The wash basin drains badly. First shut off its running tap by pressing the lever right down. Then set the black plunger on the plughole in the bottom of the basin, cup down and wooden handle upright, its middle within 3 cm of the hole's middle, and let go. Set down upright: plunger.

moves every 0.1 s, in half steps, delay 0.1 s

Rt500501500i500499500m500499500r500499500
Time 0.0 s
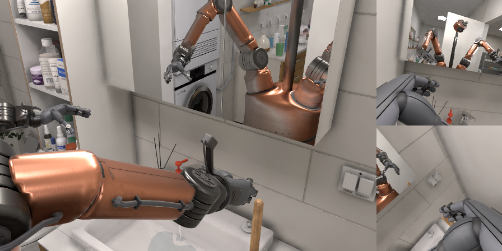C526 R518610401488531594593538500081t513490603i518589604m503590605r489590602e447554312 L409624498589541483472522406081t513510603i518411604m503411605r489410602e344560431

R502504504495502497500t500512501i500488501m500488500r500488500 L511506502502502504500
R507510509487508495500t500511501i500486501 L529518506508506510500
R511516513482512491500t500507501i500494501m500488500r500489500 L549530511515512518500
R516520516475516487500t500505500i500496500m500495500 L563538515519516523500
R517524518471518487500m500499500r500497500e507492539 L572544515521518524500
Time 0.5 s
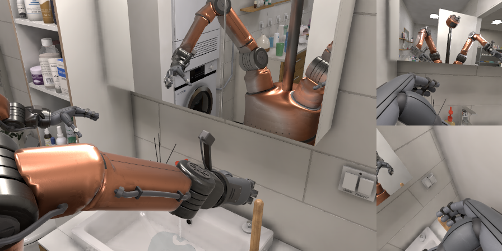C526 R520613403495541591594533490065t513500605i518578606m503577605r490577602e448554314 L417629500584551481464526410081t513510603i518411604m503411605r489410602e347562434

R517526518469518489500t500514500i500492500m500499500 L577546516522518522500
R520528517467518492500t500503500i500499500m500498500 L581550516523518523500
R521526520467516492500t501514500i500494500m500494500 L581552516526518523500
R523528516465516493500t500495500i500502500m500499500 L584552515527518521500
R523526516465516493500 L586552517525518520500
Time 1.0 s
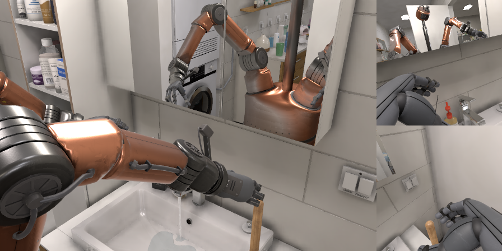C526 R526621407513566574593518467048t513511605i518571606m503573605r490575602e452553325 L437643504567571481443534425081t513510603i518411604m503411605r489410602e361570444

R524524514465514496500 L586554517526518518500
R527524514465512500500 L587554518529518518500
R527524509466510503500 L588556516529518518500
R524520507468508502500 L590560517530518516500
R519514504476504502500 L588562516531516514500
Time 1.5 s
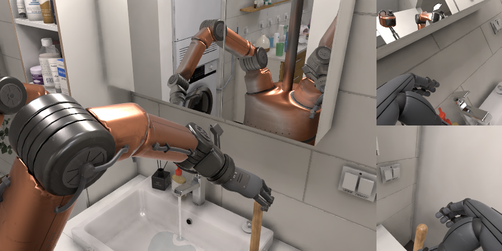C526 R533628409521586547588504453058t513504605i518574606m503574605r490575602e460555340 L461659509551585491425539447081t513510603i518411604m503411605r489410602e380583451

R515508502483502501500 L587566515532516512500
R510504499489502503500 L581564513530514509500
L568558511526510507500
R500500500 L553546509522508506500
L538534507517506503500
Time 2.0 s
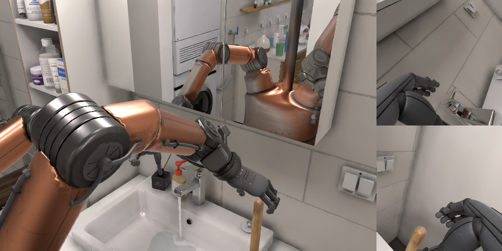C526 R536630410520591536587500451058t513504605i518574606m503574605r490575602e463558347 L482676513543590508415543468081t513510603i518411604m503411605r489410602e397604454

L520520505511502502500
L508508502
L502500501
hold
hold
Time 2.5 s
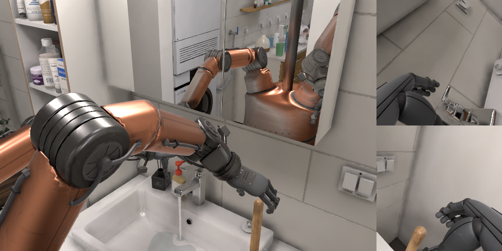C526 R536630410520591536587500451058t513504605i518574606m503574605r490575602e463558347 L486680514541590513414543473081t513510603i518411604m503411605r489410602e401612453

hold
L495516497
L491532492
L488540488
L488540488e497514505
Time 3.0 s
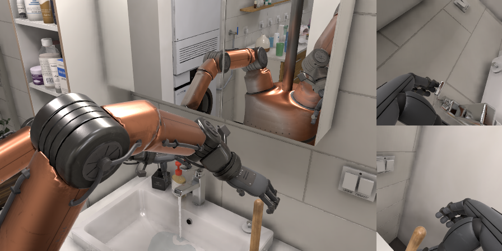C526 R536630410520591536587500451058t513504605i518574606m503574605r490575602e463558347 L485684513542590513414544473081t513510603i518410604m503411605r489410602e400613454

L488540488e502514501
L490534489e500514504
L492526493i500502501e501512503
L494520494e498510503
L496518495m500504501e499508502
